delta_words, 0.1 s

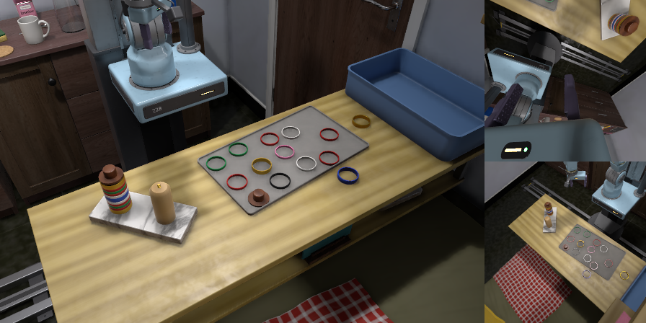R -212 416 845, 0 100 0, -40 0 -92, 72. Base. Camera 775, -1 68 74, 100 2 0

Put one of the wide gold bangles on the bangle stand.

R away 1 B500557500
